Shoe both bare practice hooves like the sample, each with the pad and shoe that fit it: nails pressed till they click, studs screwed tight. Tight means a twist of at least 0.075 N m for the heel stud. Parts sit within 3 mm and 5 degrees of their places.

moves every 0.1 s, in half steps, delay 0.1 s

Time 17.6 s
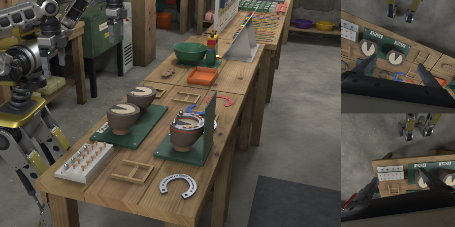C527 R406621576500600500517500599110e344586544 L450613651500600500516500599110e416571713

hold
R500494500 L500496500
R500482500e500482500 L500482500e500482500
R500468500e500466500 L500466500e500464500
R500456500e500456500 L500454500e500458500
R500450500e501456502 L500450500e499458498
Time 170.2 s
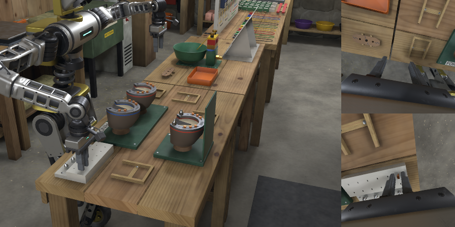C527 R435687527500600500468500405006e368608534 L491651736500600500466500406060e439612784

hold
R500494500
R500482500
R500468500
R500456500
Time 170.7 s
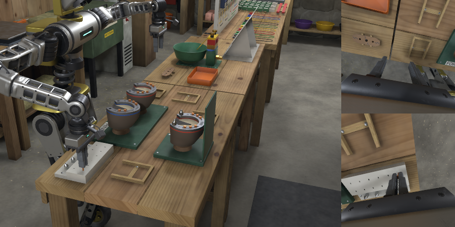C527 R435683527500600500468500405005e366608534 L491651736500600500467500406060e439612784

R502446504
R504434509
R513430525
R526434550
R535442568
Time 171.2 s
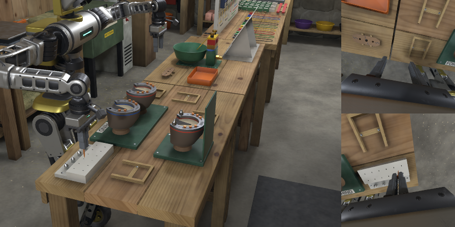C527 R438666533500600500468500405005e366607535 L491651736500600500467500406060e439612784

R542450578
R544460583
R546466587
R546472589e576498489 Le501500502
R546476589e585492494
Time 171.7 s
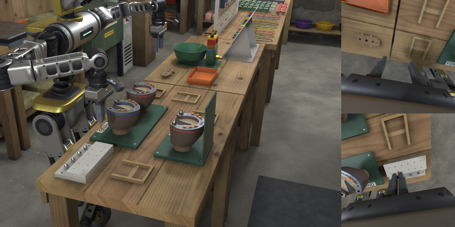C527 R450655556500600500468500405005e384608531 L491651736500600500466500406060e440612784

R546480589e591496498
R546484589e597496509
R546488589e597494513
R546492587e596496520
R541500576e581498522
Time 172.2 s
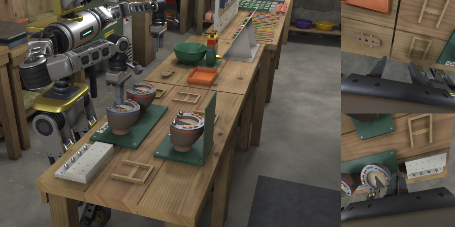C527 R462651579500600500468499405005e405607532 L491651736500600500467500406060e439612784

R533504562
R524510546
R515516531
R509518516
R502518506
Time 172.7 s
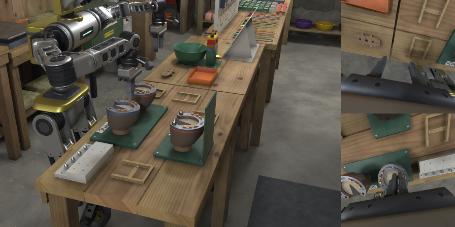C527 R469654592500600500468500405005e423608538 L491651736500600500466500406060e439612784

R501516502
R500514500
R500510500
R500508500
R500506500
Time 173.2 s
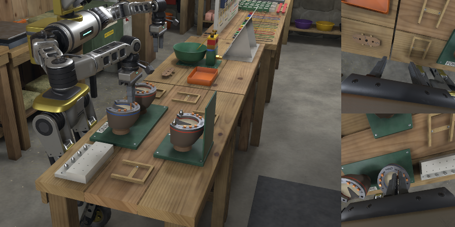C527 R470657593500600500468500405005e423609538 L491651736500600500466500406060e439612784

hold
hold
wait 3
R500510500
R500522500
R500530500500498500500
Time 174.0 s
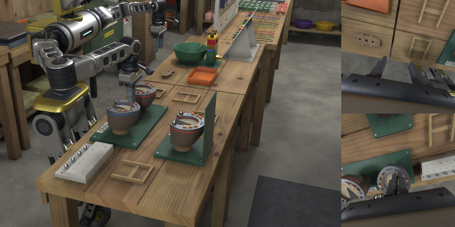C527 R469659593500600500468500405005e423611538 L491651736500600500467500406060e439612784

R500534500
R500530500
R500522500
R500514500
R502510499
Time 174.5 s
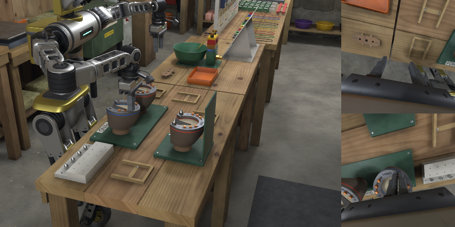C527 R469666593500600500469500405005e422613538 L490650736500600500466500406060e439612784

R502512499
R502510499
R502506499
R503500501
R503498501
R503494501
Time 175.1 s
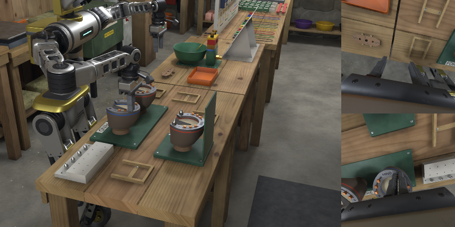C527 R469666593500600500469500405005e422613538 L491651736500600500467500406060e439612784

hold
hold
R503494501499500498512
hold
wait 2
R499494498
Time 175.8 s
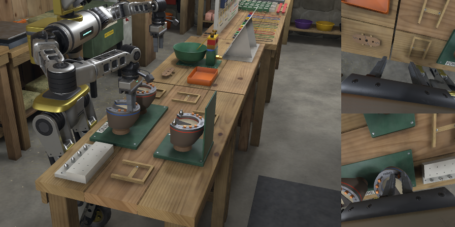C527 R470665593500600500469500405017e422613538 L491651736500600500467500406060e439612784

R499480498
R497466493501500502509
R492458482
R478466464
R458490446
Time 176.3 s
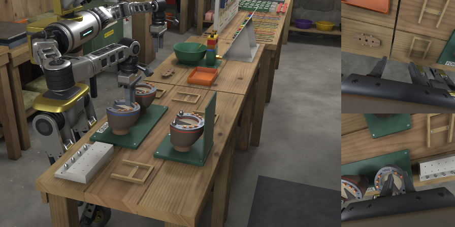C527 R468657590500600500469500405026e421610537 L491651736500600500466500406060e439612784

R439514439
R427532442
R422544449500500500500
R419552458
R420558465
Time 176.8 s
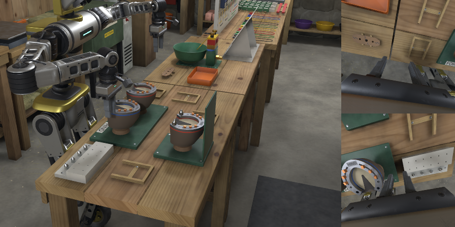C527 R450664574500600500469500405026e395611531 L491651736500600500467500406060e439612784

R422562470
R430566478
R444566485
R460560489
R476550495
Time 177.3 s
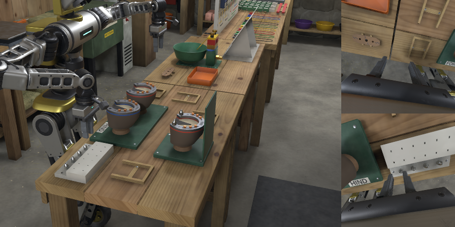C527 R430684568500600500469500405026e370609533 L491651736500600500467500406060e439612784

R488540498
R497532499
R500526500
R500524500
R500518500
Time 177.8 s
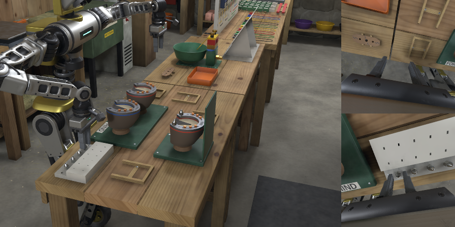C527 R428693567500600500469500405026e372610533 L491651736500600500466500406060e439612784

R502512499
R502506499
R500502500
hold
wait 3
R500500500500500500474
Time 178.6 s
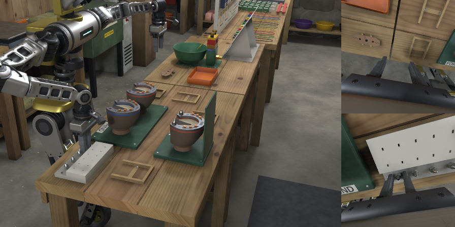C527 R429694567500600500469500405026e373610533 L491651736500600500466500406060e439612784

hold
hold
hold
R500492500
R500478500
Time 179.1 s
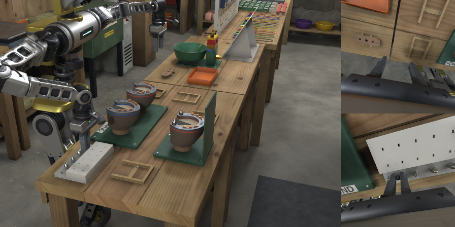C527 R429694567500600500469500405013e372610533 L491651736500600500466500406060e439612784

R503462501
R508446503500496500500
R519434509500482500500
R540430518500464500500
R554434525500450500500
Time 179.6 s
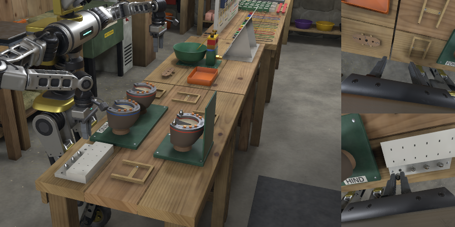C527 R433678569500600500483500401013e373609533 L491651736500600500467500406060e439612784

R560440529500442500500
R560444533500436500500e585504490
R559448538500434500500e590498497
R558452539500432500500e590494503
R555456542500430500500e586494507
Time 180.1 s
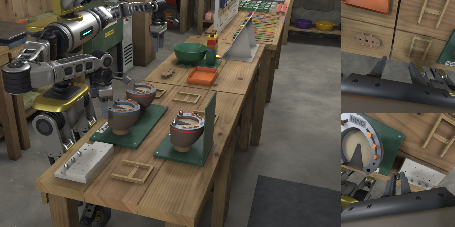C527 R450663579500600500543500410013e396610531 L491651736500600500466500406060e439612784

R553458543500428500500e583492512
R549458544500426500500e581488516
R548460547502424499500e575488523
R545462550502424499500e572486526
R541464550500422500500e572486532
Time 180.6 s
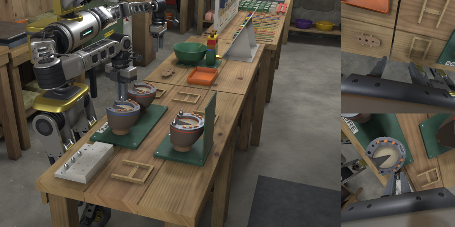C527 R464651592500600500592500460013e419607537 L491651736500600500467500406060e439612784

R540464553500420500500e569484536
R536466554500420500500
R532470556500418500500
R529472557502418499500e555482542
R527472558502418499500e546466541
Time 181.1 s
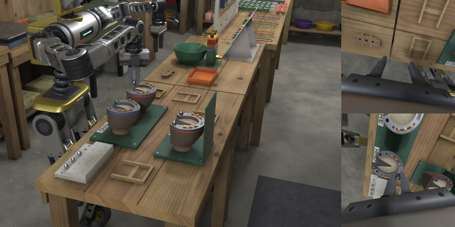C527 R473643606499600500596501530013e434604545 L491651736500600500467500406060e439612784

R523476560500416500500e545470544
R518478562500414500500e544480547
R514482564502414499500e537472547
R510484565502414499500e533472547
R506488565500414500500
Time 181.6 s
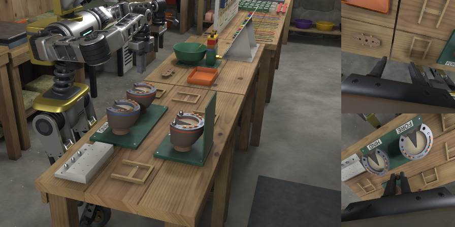C527 R478636625500600500536500593013e448595561 L491651736500600500466500406060e439612784

R502494566500414500500
R497500569502416499500
R492506569502416499500
R488514568500418500500
R485522567500420500500
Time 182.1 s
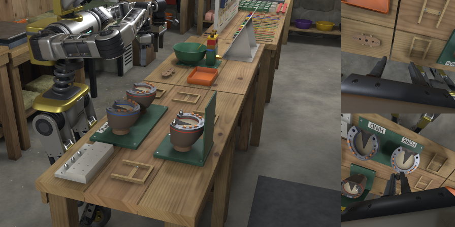C527 R477636642500600500464500593013e456596573 L491651736500600500466500406060e440612784

R482534564500424500500
R477548560502432499500
R478560551502444499500
R481566536500460500500
R486564523500474500500
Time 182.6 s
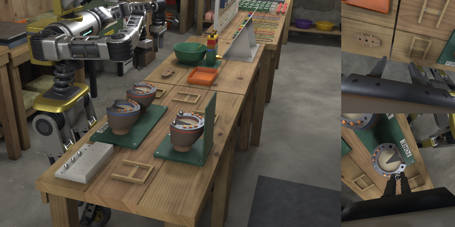C527 R472649658500600500416500554013e462603586 L491651736500600500466500406060e440612784

R492554512502486499500
R496542506502494499500
R498530501500498500500
R500520500
R500514500
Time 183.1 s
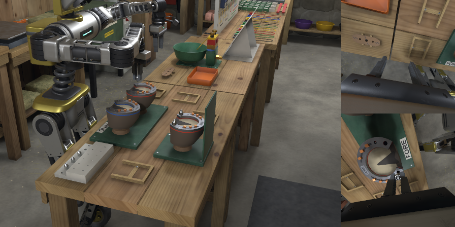C527 R470662660500600500411500545013e462610589 L491651736500600500466500406060e439612784

hold
R500502500
hold
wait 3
R500500500500490500500
R500502500500480500500
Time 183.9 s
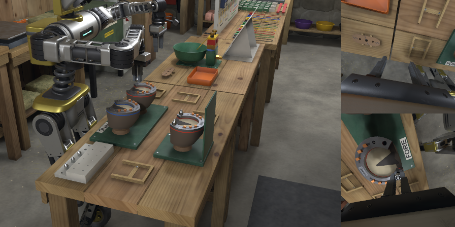C527 R470663661500600500410500544013e462611589 L491651736500600500467500406060e439612784

R500502500500478500500
R500504500500480500500
R500504500500486500500
R500506500500492500500
R500506500
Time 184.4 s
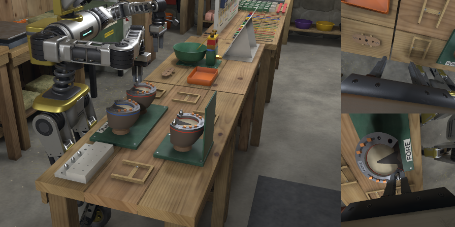C527 R470664661500600500404500529013e462611589 L491651736500600500467500406060e439612784

R500506500500506500500
R500502500500536500500
R500504500500568500500
R500504500500592500500
R500504500500608500500
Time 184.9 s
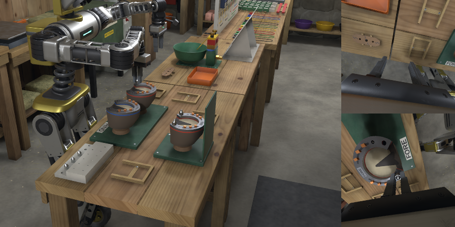C527 R470665661500600500419500559013e462612589 L491651736500600500466500406060e439612784

R500504500500614500500
R500504500500614500500
R500504500500616500500
R500504500500616500500
R500504500500614500500
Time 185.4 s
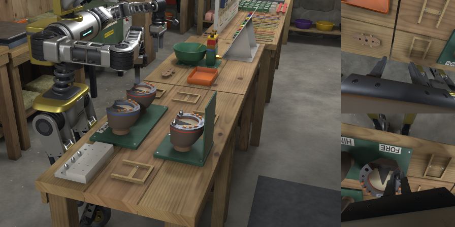C527 R470665661500600500503500600013e462612589 L491651736500600500466500406060e439612784

R500504500500614500500
R500504500500616500500
R500504500500616500500
R500504500500616500500
R500504500500616500500
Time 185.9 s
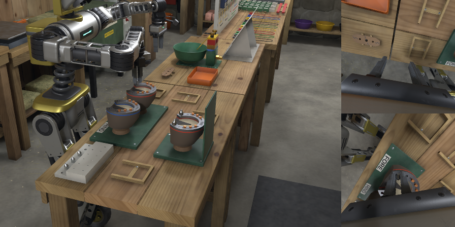C527 R470665661500600500594500534013e462613589 L491651736500600500467500406060e439612784

R500504500500614500500
R500504500500614500500
R499504498500616500500
R499504498500616500500
R500504500500614500500
